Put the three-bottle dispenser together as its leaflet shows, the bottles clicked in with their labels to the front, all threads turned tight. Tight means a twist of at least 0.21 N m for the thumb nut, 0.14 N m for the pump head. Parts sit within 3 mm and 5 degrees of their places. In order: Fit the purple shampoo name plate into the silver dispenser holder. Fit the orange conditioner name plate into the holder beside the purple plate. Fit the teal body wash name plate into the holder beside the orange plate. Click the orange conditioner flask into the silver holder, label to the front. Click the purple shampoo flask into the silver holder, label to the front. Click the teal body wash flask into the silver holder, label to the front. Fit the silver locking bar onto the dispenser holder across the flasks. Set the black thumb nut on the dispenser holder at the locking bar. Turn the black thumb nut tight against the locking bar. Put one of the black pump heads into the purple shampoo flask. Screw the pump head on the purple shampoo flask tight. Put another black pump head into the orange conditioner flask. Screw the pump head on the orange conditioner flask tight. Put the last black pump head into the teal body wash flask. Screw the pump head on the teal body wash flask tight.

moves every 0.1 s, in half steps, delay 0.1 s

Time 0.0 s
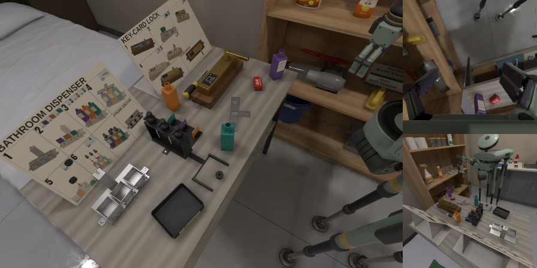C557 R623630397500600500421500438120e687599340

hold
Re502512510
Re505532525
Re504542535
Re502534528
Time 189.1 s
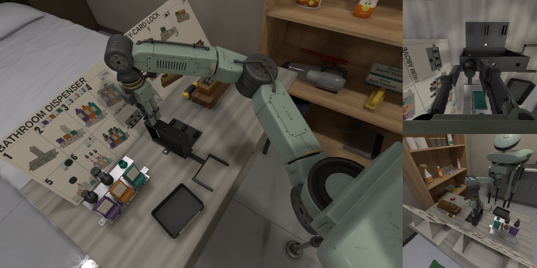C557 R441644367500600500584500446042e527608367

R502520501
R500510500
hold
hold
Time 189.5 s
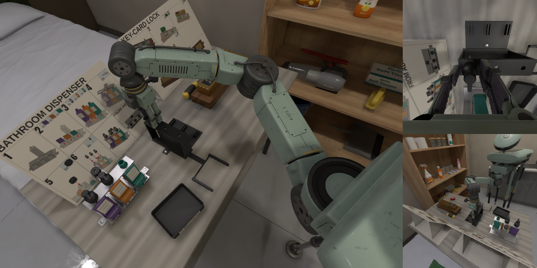C557 R441648367500600500584500446042e528610368

R500500500500500500482
hold
hold
hold
hold
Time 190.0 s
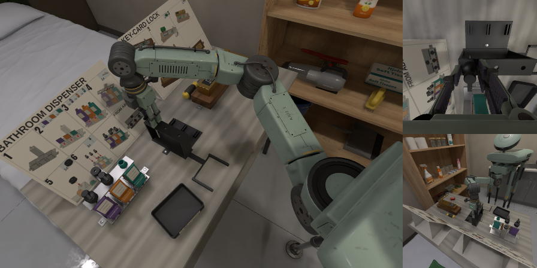C557 R441648367500600500584500446032e528610368

hold
hold
R500500500500500500494
hold
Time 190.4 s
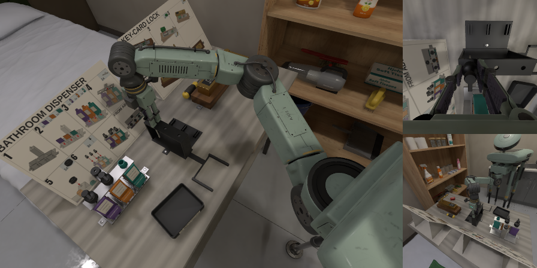C557 R441648367500600500584500446029e528610368

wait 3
R500490500
R500476500
R500452500
R500432500
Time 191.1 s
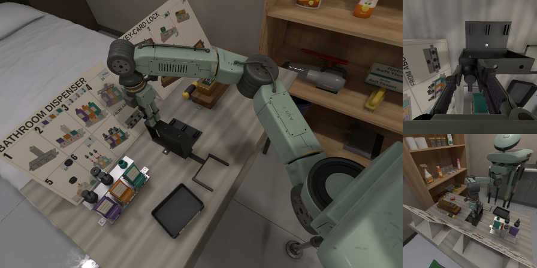C557 R441646367500600500584500446029e527609368

R500420500e487458481
R500414500e484448476
R498412496500496500500e484452473
R495418488502488501500e479458472
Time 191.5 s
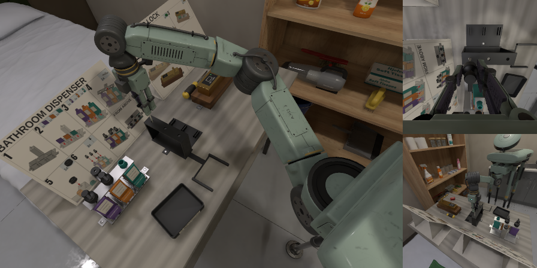C557 R441629367500600500584499446029e525600364

R484436460500462500500e469470471
R475454431501434498500e463478469
R471472420501420498500e465482470
R473484424500418500500e470486474
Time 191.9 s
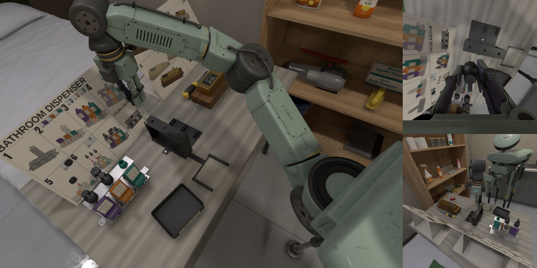C557 R437614358500600500596500473029e518593357

R473488430499418502500e473488477
R473490433499418502500e471492475
R473492427498416499500e467494471
R473494424498418499500e465494470
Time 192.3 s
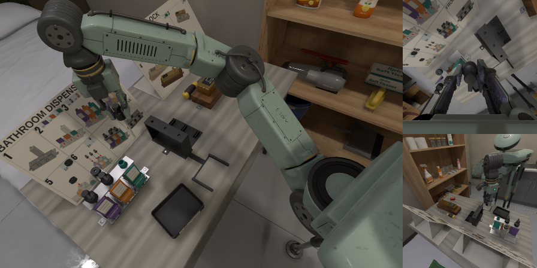C557 R431611342500600500594500534029e512590351

R474498428500428500500e468498473
R476506435499440502500e470506477
R482512456499462502500
R491516477500480500500
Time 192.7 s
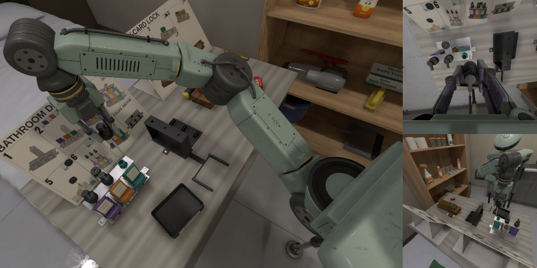C557 R426611326500600500562500579029e504590345

R498510490500490500500
hold
hold
hold
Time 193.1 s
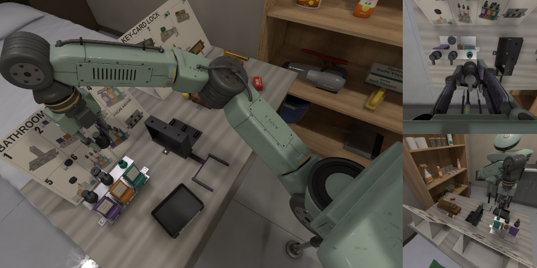C557 R424613323500600500553500585029e502591345

hold
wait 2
R500510500
R498524499
R498544499
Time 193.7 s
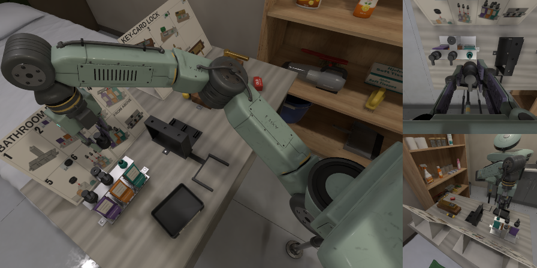C557 R425614323500600500554500584029e503592345

R500560500e508528525
R500574500e512534529
R500580500e511536528
R500570500
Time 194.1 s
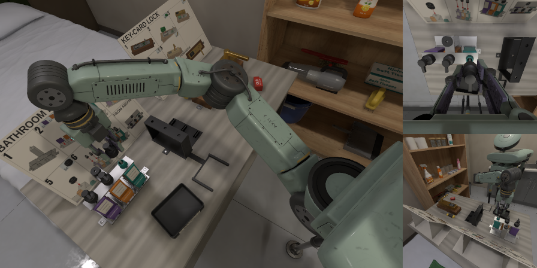C557 R424628323500600501554499584029e504598350

R500554500
R500538500
R500530500
R500522500
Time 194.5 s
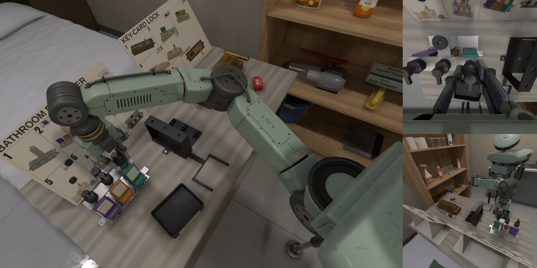C557 R424640323500600500554500584029e505604354

R500518500
hold
hold
R499504502
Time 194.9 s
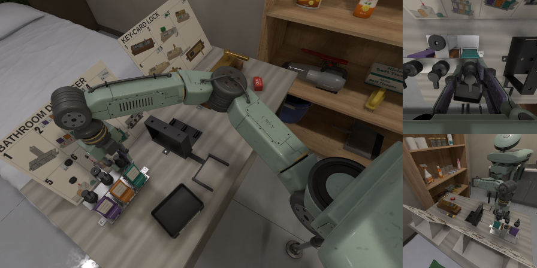C557 R425642323501600500554500584029e505606354

hold
R499504502500508500500
R499504502500546500500e506490500
R499504502502588501500
R500504503502608501500e508482499
